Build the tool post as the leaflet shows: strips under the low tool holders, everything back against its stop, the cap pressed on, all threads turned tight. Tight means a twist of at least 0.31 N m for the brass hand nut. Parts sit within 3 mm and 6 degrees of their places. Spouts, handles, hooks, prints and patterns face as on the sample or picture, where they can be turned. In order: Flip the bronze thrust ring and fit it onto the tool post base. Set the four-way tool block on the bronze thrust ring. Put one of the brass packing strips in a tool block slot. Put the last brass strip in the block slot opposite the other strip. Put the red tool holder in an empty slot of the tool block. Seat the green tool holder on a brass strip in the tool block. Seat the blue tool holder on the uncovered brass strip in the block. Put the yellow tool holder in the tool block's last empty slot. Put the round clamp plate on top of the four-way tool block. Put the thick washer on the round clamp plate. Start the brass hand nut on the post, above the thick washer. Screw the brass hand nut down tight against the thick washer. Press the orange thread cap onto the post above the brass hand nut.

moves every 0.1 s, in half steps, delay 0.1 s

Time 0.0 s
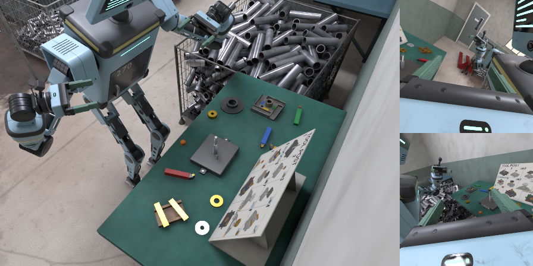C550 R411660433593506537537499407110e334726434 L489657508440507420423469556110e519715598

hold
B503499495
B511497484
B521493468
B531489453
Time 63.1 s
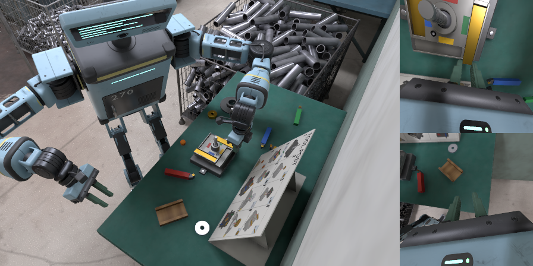C550 R423713361563576483473500404028e316677396 L535735429499600505557497582020e560673499

hold
L500500500
L500504500
L500506500
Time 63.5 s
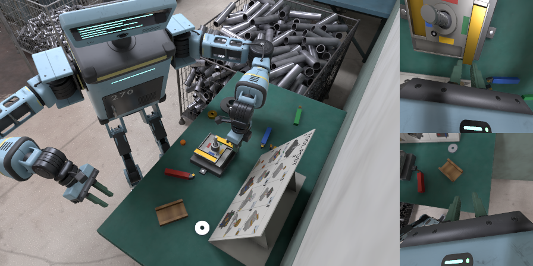C550 R423713361563576483473500404028e316677396 L535734429501600504557496582020e560673499

L500508500
L500510500
L498510501
L498508501
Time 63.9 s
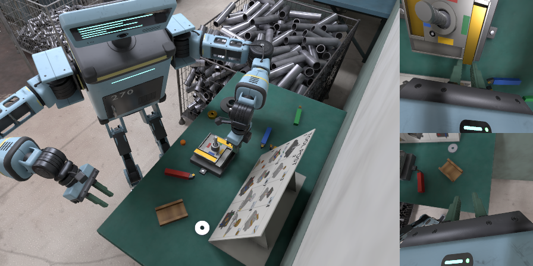C550 R423713361563576483473500404028e316677396 L535736429501600504557496582020e560673499

L498504501
L498502501
hold
hold
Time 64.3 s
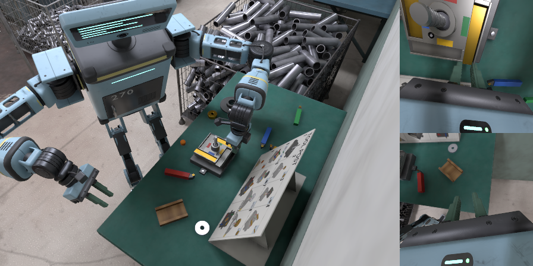C550 R423713361563576483473500404028e316677396 L535737429501600504557496582020e560674499

L499502502500500500510
L499502502500500500508
hold
hold
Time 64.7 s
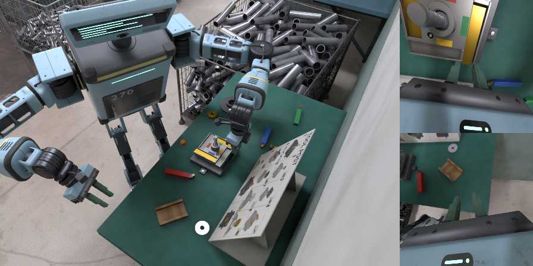C550 R423713361563576483473500404028e316677396 L535737429501600504557496582028e560674499

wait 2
R508502507500500500505 L498492499
R517506513 L498480499
R531510528 L500462500502496501500
R548514542 L501456502501490502500
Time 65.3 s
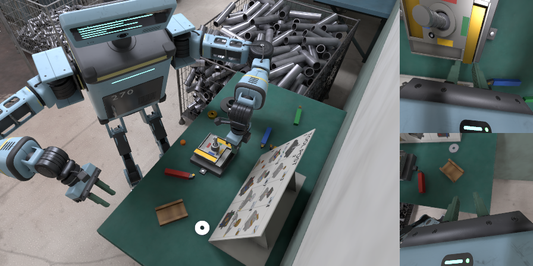C550 R425713362563576483473500404033e317678395 L535737429501600504557496582028e560673499

R563520553 L505466506501480504500e501480504
R575524563 L508478509502468507500
R578526566 L512488510503454509500
R580524566e580524464 L513490512503444511500
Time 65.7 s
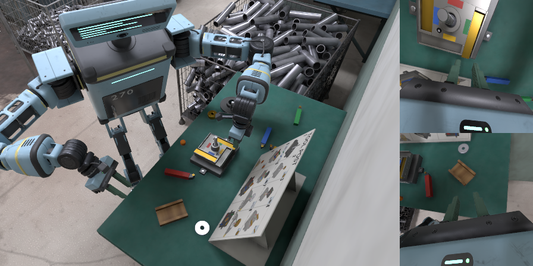C550 R438718373563576483473501404033e327682389 L535728430497600505545496589028e560670501

R580524568e587524468 L513492512502440513500
R578524568e594528474 L513490512502438513500
R578526568e598532480 L513490512500436513500
R578526566 L514492510498436512500
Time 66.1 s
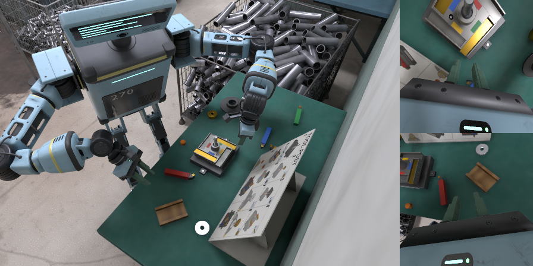C550 R456723388563576483473500404033e346688381 L538726433486599504502497600028e561670507

R575522563 L514490508494438513500
R569520556 L514490510494438513500
R551526545 L515490511493436510500
R533528529e544518507 L517490507493436510500
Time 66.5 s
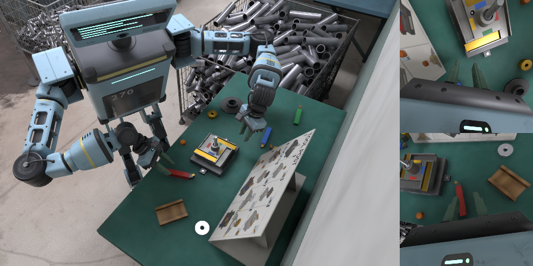C550 R472728401563576483473501404033e368695380 L541724435477597492456497590028e563671516

R516528515 L517490507491438510500
R505522506 L519490508489438509500
R500514500 L520490508488436507500
L520490508488436505500
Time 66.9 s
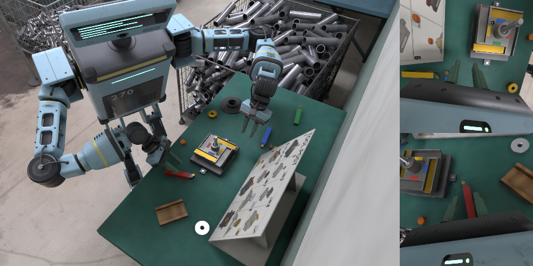C550 R477734405562576483473501404033e373699381 L545722437478594474420498559028e563672528

L520490508488438505500
L522490509486438504500
L524490509487436502500
L524488511487436500500
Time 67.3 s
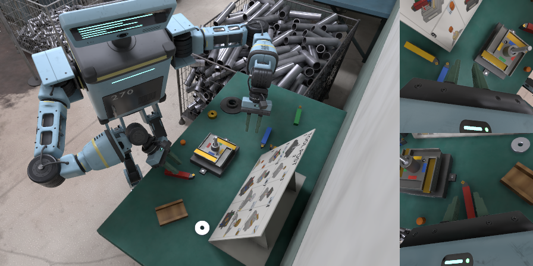C550 R477735405563576483473501404033e373699381 L550720439492590457401498516028e561672539

L524488511486436498500
L526490512487436496500
L527490514489436495500
L527490514490436493500e504494495
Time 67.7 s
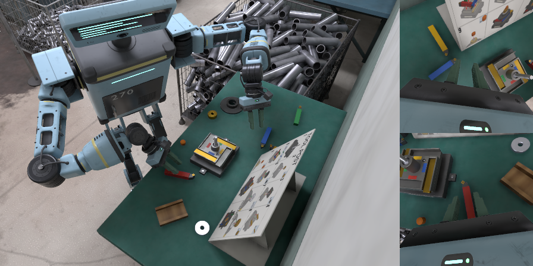C550 R477735405563576483473501404033e373699381 L555717441516585450405499468028e559672545

L526490516490436493500e505492485
L526488516490438491500
L522490517492446491500
L517492513494456492500
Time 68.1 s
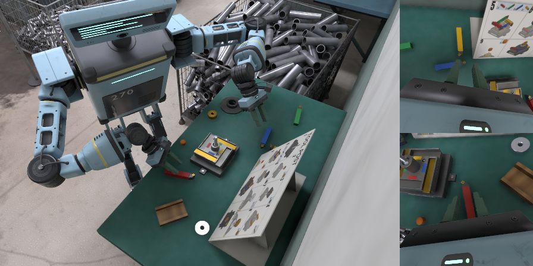C550 R477735405563576483473501404033e373699381 L561715445543580457430499428028e560671542

L512496510497470495500
L506498506499482498500
hold
L502500501500498500500
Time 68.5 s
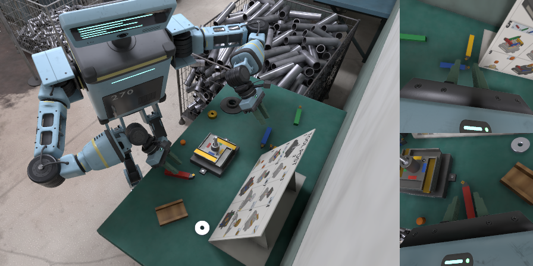C550 R477735405563576483473501404033e373699381 L564713447555576467450499414028e561671537

hold
hold
R498510499
R498518499
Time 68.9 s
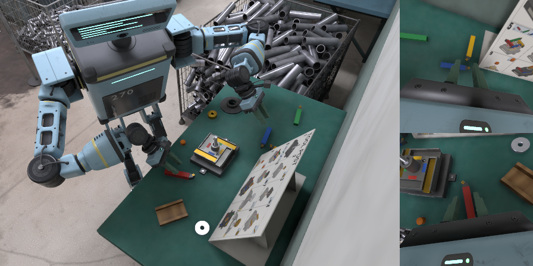C550 R477735405563576483473501404033e373699381 L564713447556576467450499413028e561671537

R500530500
R500536500
R499532502
R500522500
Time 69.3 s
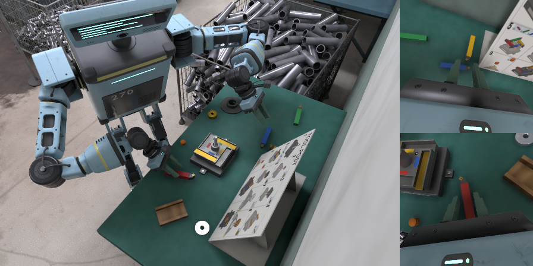C550 R477742405563576483473501404033e372703383 L564713447556576467450499413028e561671537

R500512500
R500504500
hold
R500500500500500500467
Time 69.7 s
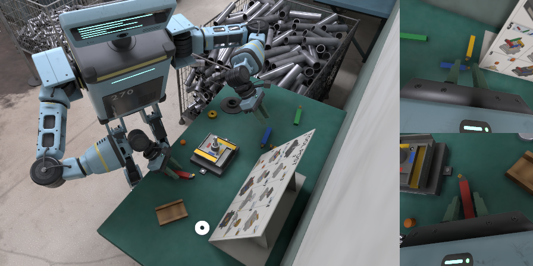C550 R477744405563576483473501404033e372705383 L564713447556576467450499413028e561671537

hold
R500500500
hold
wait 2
R500490500
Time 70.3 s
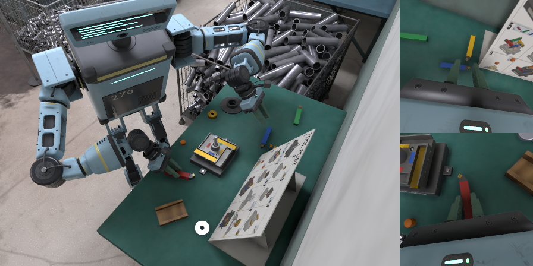C550 R477744405563576483473501404020e372705383 L564713447556576467450499413028e561671537

R500478500e504480493
R501454498
R500434500
R500412500
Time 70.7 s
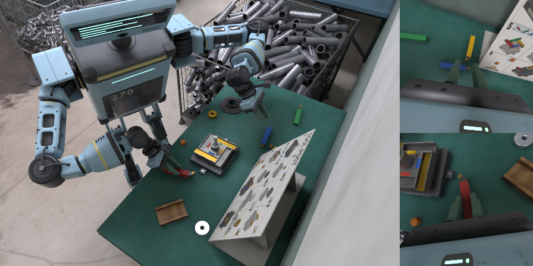C550 R477738405562576483473501404020e373701382 L564713447556576467450499413028e561671537

R500400500
R501396502498498499500e515438484
R505404506498494499500e517438486
R511422512500488500500
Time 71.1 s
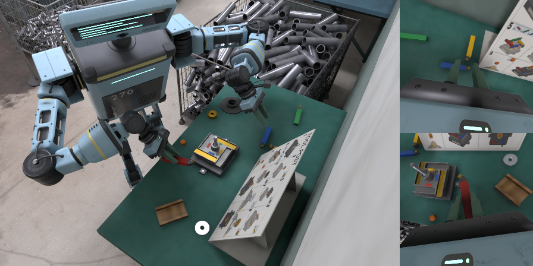C550 R477716405562576484475500403020e375690379 L564714447556576467450499413028e561671537

R518442518500482500500
R526466525501474498500
R530486532501468498500
R531498537500466500500
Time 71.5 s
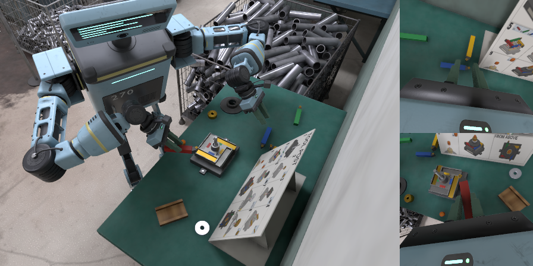C550 R481706410564576494491501400020e379683378 L564713447556576467450499413028e561671537

R533502537498464499500
R532504539501464498500
R530504538501464498500
R531504537500464500500
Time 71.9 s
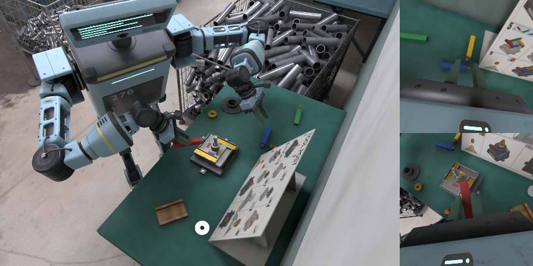C550 R488707418563576512518501402020e386684379 L564713447556576467450499413028e561671537

R531504537500464500500
R530504538500464500500
R530504538501464498500
R529504536501464498500
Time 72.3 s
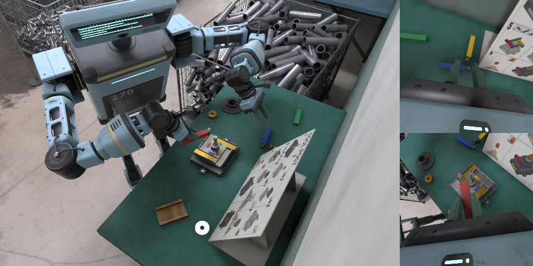C550 R495709426558577529544500410020e394685381 L564713447556576467450499413028e561671537

R529504536500464500500
R528504538500462500500
R528504538501464498500
R526508533501466498500
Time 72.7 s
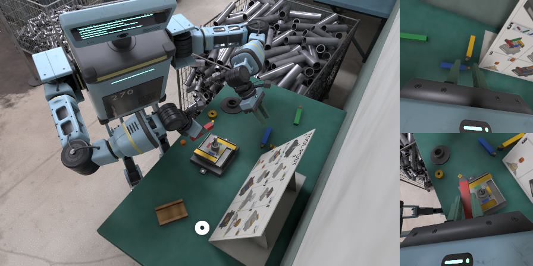C550 R502710435547576544567501426020e404687386 L564713447556576467450499413028e561671537

R522514530499470498500
R518532524498476499500
R514552517500482500500
R508562509502488501500
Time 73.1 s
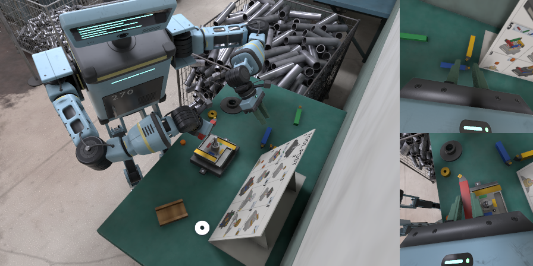C550 R507716441538576552581500442020e413689391 L564713447556576467450499413028e561671537

R503562503
R500546500
R498526499
R498510499
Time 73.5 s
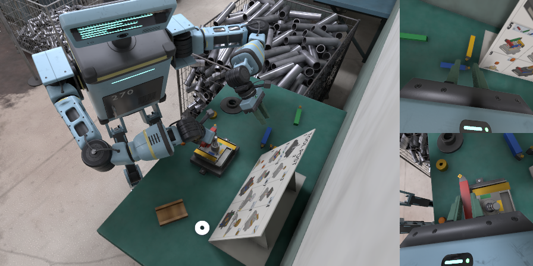C550 R508728441536576554583500445020e414696394 L564713447556576467450499413028e561671537

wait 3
R500498500
hold
R499500502
R499502502
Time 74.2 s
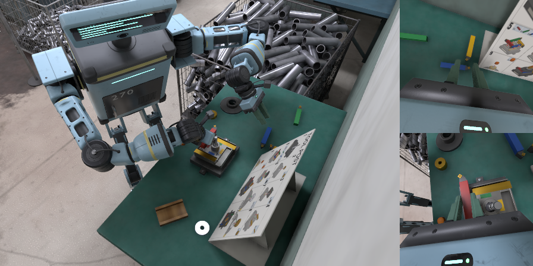C550 R508729441536576554583500445020e414697394 L564713447556576467450499413028e561671537

R500504500
R501506498
R498508499
R498508499
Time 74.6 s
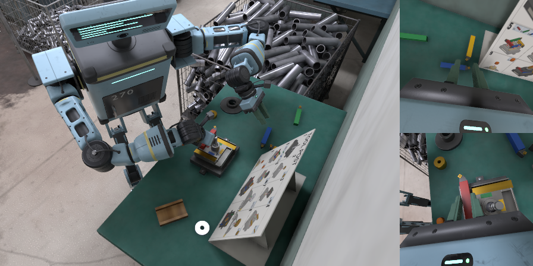C550 R508731441536576554583500445020e414698394 L564713447556576467450499413028e561671537

R499506498
R499504496
hold
R498498499
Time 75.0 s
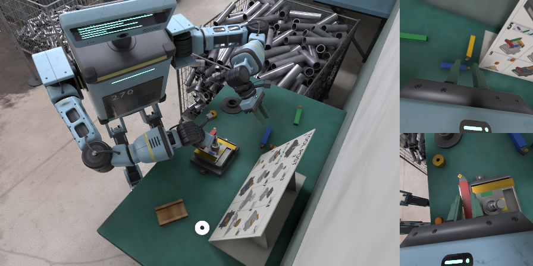C550 R508732441536576554583500445020e413699395 L564713447556576467450499413028e561671537

R498500499500500500510
R498500499500500500505
hold
hold
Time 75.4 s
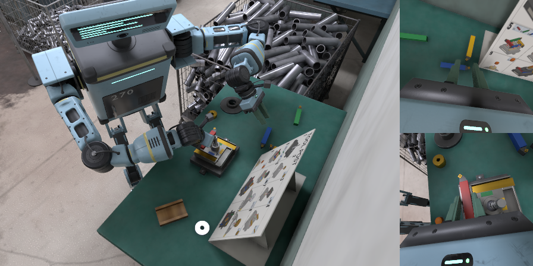C550 R507732441536576554583500445025e413699394 L564713447556576467450499413028e561671537

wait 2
R500492500 L505502504500494500505
R500480500 L512504508500488500500
R501460498 L523506515500480500500
R501444496 L532510524502470501500
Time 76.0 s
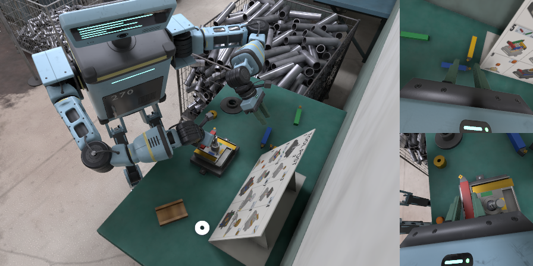C550 R507730441536576554583500445025e413698394 L565714448557576470454499411033e561672537

R498436485500504500500 L543514532501462502500
R495436467500512500500 L550518536501454502500
R491450441500518500500 L551518539501450502500
R487466421500524500500 L551518539501450502500
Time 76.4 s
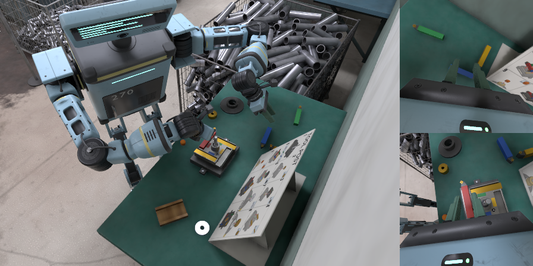C550 R507717437538576552581500441025e412691391 L574717454562578487480499402033e562673536

R485480405500528500500 L551518539499450502500e502496488
R487488400500532500500 L548518540499450502500
R485490397500532500500 L548516540499450502500
R485490399500532500500 L548520540501450502500
